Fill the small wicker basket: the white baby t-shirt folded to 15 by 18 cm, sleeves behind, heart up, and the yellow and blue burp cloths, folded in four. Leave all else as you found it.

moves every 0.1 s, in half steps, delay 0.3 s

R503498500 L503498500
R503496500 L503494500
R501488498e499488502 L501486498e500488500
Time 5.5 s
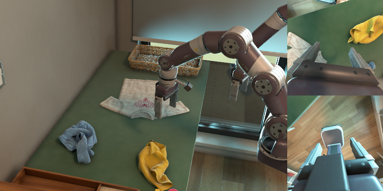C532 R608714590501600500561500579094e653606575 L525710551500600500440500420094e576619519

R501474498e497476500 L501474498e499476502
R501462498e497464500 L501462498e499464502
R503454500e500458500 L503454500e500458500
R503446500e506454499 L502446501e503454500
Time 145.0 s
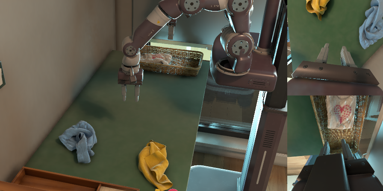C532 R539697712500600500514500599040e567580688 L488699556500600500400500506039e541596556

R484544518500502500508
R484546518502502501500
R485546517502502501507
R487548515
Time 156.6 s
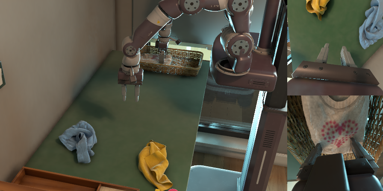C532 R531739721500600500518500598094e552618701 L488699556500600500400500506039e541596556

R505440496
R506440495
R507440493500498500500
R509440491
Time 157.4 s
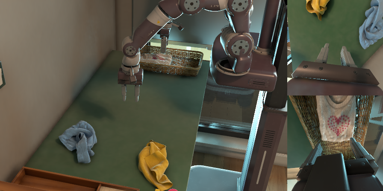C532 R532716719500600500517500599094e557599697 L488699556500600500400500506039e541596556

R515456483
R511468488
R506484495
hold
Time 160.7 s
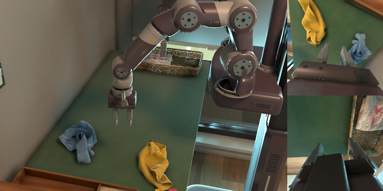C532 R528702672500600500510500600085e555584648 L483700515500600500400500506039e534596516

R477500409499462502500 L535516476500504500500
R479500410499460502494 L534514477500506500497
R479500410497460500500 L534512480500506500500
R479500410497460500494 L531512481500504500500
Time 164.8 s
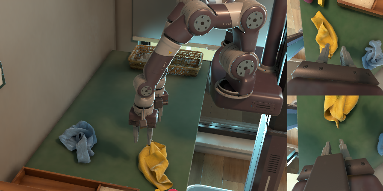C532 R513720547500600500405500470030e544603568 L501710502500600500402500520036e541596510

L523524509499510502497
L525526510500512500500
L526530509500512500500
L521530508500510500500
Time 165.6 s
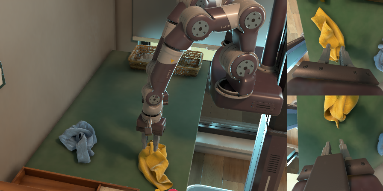C532 R513720547500600500405500470030e544603568 L509720504500600500405500532026e540600510

L503534502500506503500e479524495
Re500500500 L503534502e482530497
L502534501
L502536501
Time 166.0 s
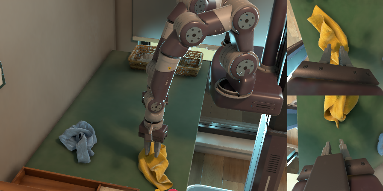C532 R513720547500600500405500470030e544603568 L510728505500600500408500539026e536605510

L502534501
L502528501
L503518502500500500497
L503508502500500500496
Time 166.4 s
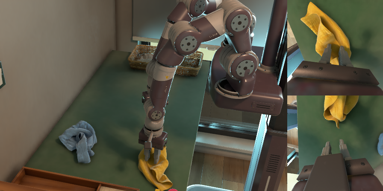C532 R513720547500600500405500470030e544602568 L510736505500600500408500540026e532612509

hold
L502498501499500502503
hold
hold
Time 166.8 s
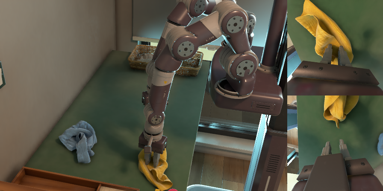C532 R513720547500600500405500470030e544602568 L510740505500600501408500540022e531616509

hold
L502506501
L502510501
L502508501
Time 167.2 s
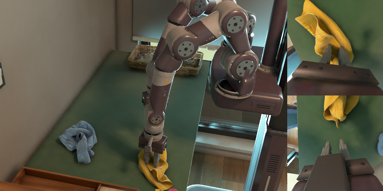C532 R513720547500600500405500470030e544602568 L510740505500600500408500540025e531616509

hold
hold
hold
L504502501
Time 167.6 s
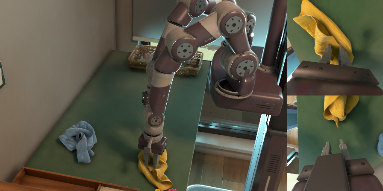C532 R513720547500600500405500470030e544602568 L510741505500600500408500540025e530617509

L504504501
hold
hold
L504500501
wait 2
L502500501
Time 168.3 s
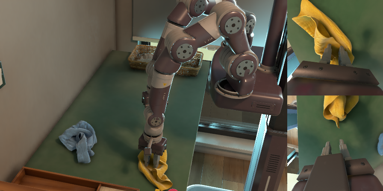C532 R513720547500600500405500470030e544603568 L510742505500600500408500540025e530618509

L502502501
L502502501
hold
hold
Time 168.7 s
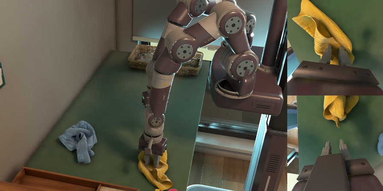C532 R513720547500600500405500470030e544602568 L510742505500600500408500540025e530618509

hold
L502502501
hold
L502502501
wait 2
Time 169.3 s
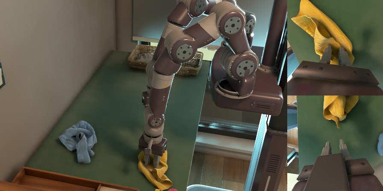C532 R513720547500600500405500470030e544602568 L510743505500600500408500540025e530619509

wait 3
L502498501500500500490
L502498501500500500490
hold
L504500501500500500504
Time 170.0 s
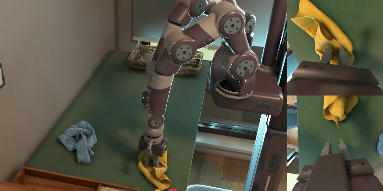C532 R513720547500600500405500470030e544602568 L510743505500600500408500540025e530619509

L504500501500500500496
hold
L502498501
hold
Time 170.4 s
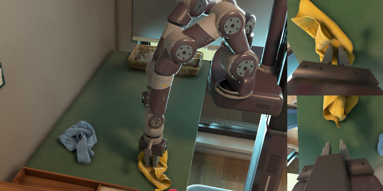C532 R513720547500600500405500470030e544602568 L510743505500600500408500540017e530619508

L502498501500500500495
hold
L502500501500500500504
hold
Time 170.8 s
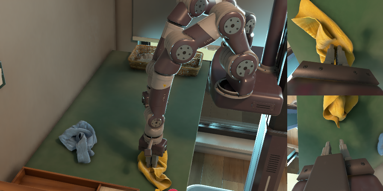C532 R513720547500600500405500470030e544602568 L510743505500600500408500540004e530619508

L502498501500500500495
hold
hold
hold
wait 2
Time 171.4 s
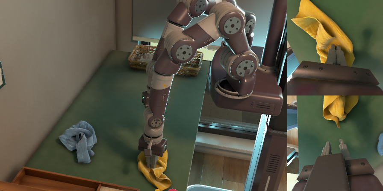C532 R513720547500600500405500470030e544602568 L510743505500600501408500540006e530619508

hold
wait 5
L501492498
L498482496
L496474492
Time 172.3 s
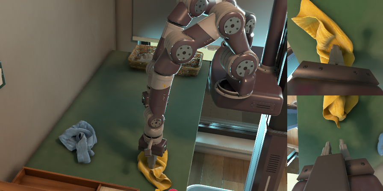C532 R513720547500600500405500470030e544602568 L510743505500600501408500540000e530619508

L496470492
L494468491
L494468491
L497468490
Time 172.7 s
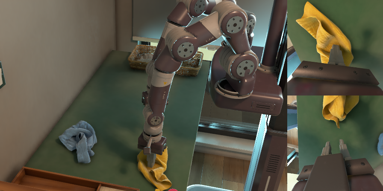C532 R513720547500600500405500470030e544602568 L510739504500600501408500540000e530616508

L494468491
L497474493
L498480496
hold
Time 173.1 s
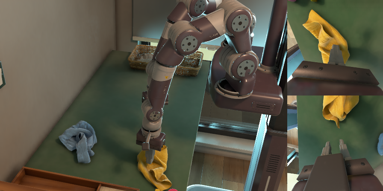C532 R513720547500600500405500470030e544602568 L508733501500600501408500540000e532611507

hold
L502498501
hold
L503498502499500502509
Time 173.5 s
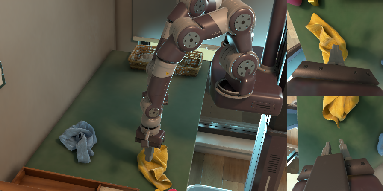C532 R513720547500600500405500470030e544602568 L507730501500600501408500540000e533608506

L507504507
L511508513500500500524
L513516517
L516522519500500500512
L513526517
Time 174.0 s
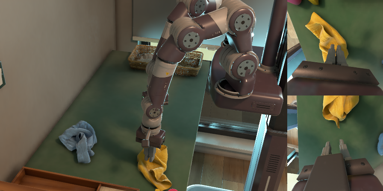C532 R513720547500600500405500470030e544602568 L508730501500600500408500540008e533608507

L507530510
L505532504
L503530502
L502526501
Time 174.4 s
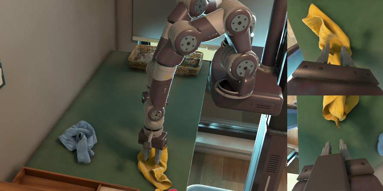C532 R513720547500600500405500470030e544602568 L510736505500600500408500540036e532611508

L503518502
L503508502
hold
hold
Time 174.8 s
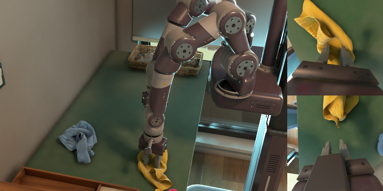C532 R513720547500600500405500470030e544602568 L510742505500600500408500540036e530618508

hold
hold
hold
L502500501
L502502501
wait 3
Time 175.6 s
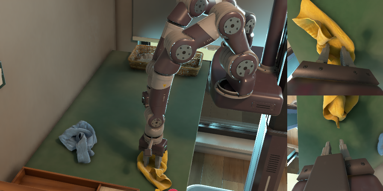C532 R513720547500600500405500470030e544602568 L511743505500600500408500540036e530619508

L502502501
hold
L502502501
hold
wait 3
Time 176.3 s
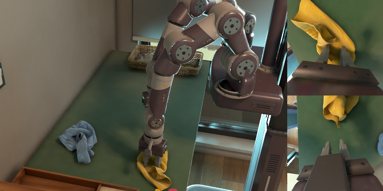C532 R513720547500600500405500470030e544603568 L511744505500600500408500540036e529619508

L502502501500500500490
L502502501500500500490
hold
L500502500499500502503
L500502500499500502496
L502502501
hold
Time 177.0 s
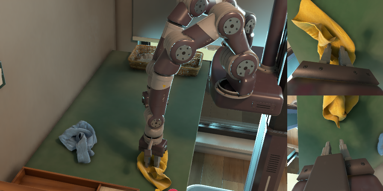C532 R513720547500600500405500470030e544603568 L511744505501600500408500540026e529619508

hold
L502502501502500501492
hold
hold
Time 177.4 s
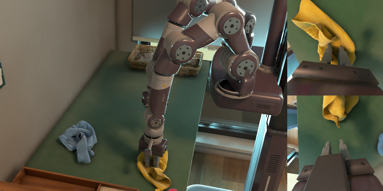C532 R513720547500600500405500470030e544603568 L511744505500600500408500540023e529619508

hold
L502502501500500500494
hold
hold
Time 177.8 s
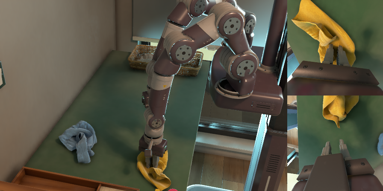C532 R513720547500600500405500470030e544603568 L511744505500600501408500540016e529619508

L502502501499500502496
hold
L502502501500500500503
hold
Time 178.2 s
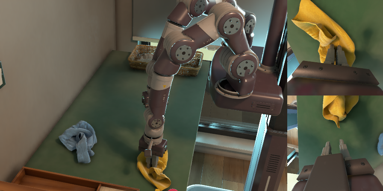C532 R513720547500600500405500470030e544603568 L511744505500600501408500540011e529619508

L502502501500500500495
hold
hold
hold
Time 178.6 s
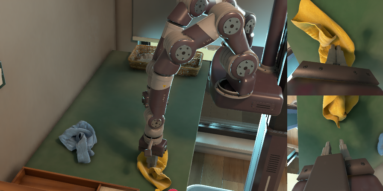C532 R513720547500600500405500470030e544603568 L510744505500600500408500540005e529619508

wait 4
L502492501e509498501
L502482501500500500510
L503472502500500500506
L504464501500500500508
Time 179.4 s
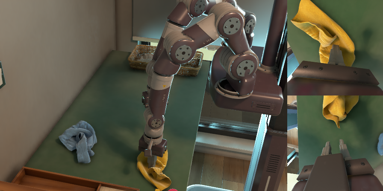C532 R513720547500600500405500470030e544603568 L510744505500600500408500540000e529619508

L503462500
L503462500500500500517
L504462498
L507462497500500500507
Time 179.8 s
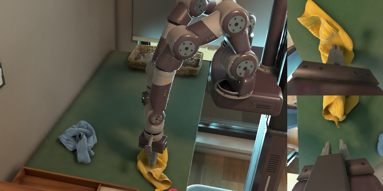C532 R513720547500600500405500470030e544602568 L511739505500600501408500539002e532615509

L507470497
L506478499
L503488500
hold
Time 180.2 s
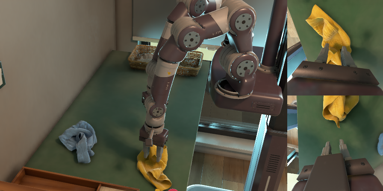C532 R513720547500600500405500470030e544603568 L511730504500600501408499540040e535607509

hold
hold
R502504494500496500500 L501492496
R500512483500494500500 L497484490500498500500
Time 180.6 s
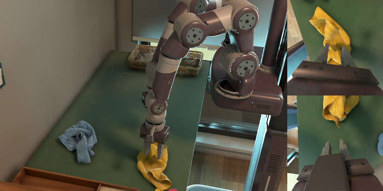C532 R513720547500600500405500470030e544603568 L511728504500600501408500539040e536605509

R499518474500492500500 L492478487500496500500
R497524470499490502497 L488476486498494499500
R497528470499488502500 L483474485498492499500
R499532474500488500500 L482470487500492500500
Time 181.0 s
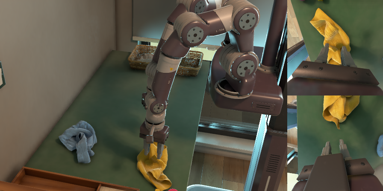C532 R513721545500600500405500468030e543604567 L511726503500600501408500539040e536604508

R499536482500488500500 L480468490499494502500
R499538487499488502500 L478468494499492502504
R502540494 L476468500500492500500
R503540500 L473470500500492500508
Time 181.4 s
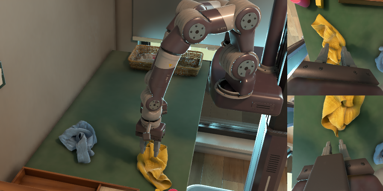C532 R512726539500600500408500461027e543612563 L508722500500600500406500535040e537601507

R502540501 L470472503500490500500
R502540501 L469472505500490500500
R502532501 L476478505500494500500
R502522501 L485484504500496500500
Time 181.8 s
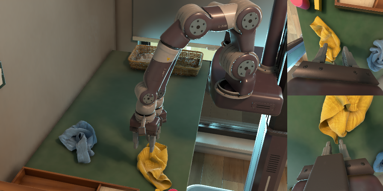C532 R512736537500600501411500455027e542620561 L502714499500600500404500529048e537598507

R502510501 L492490504
R502502501 L499496502500500500503
L502498501500500500500
hold
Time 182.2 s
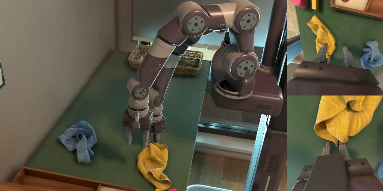C532 R512744537500600500411500455027e541627560 L496710499500600500403500524048e536596508

hold
hold
R503498502500500500490
hold
hold
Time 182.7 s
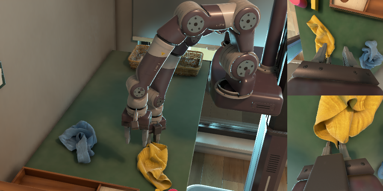C532 R512744537500600500411500455027e541627560 L495709499500600500403500523051e536596508

hold
R502498501500500500492
hold
hold
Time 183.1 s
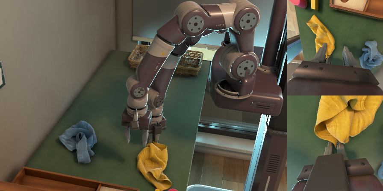C532 R512744537500600500411500455017e541627560 L495709499500600500403500523051e536596508

hold
R502498501500500500495
hold
hold
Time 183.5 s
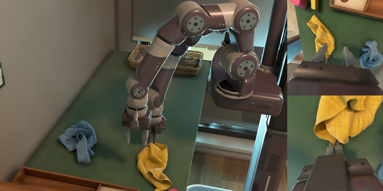C532 R512744537500600500411500455008e541627560 L496709499500600500403500523051e536596508

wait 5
R501482506499502502500
R501464513499504502500
R499446519500506500500
R498436523501506498500
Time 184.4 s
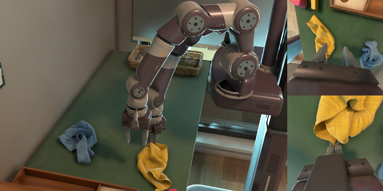C532 R512744537500600500411500455006e541627560 L495709499500600500403500523051e536596508

R497432525501508498500
R497432528500508500500
R497432528500508500500
R498434530499510502500
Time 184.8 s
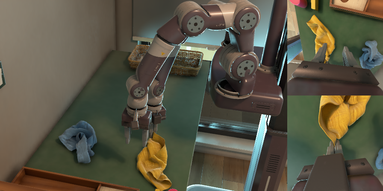C532 R511732541500600500409500459006e541617563 L496709499500600500403500523051e536596508

R496436532499510502500
R497436535498512503500
R496438536499512504500
R496438536499512504500
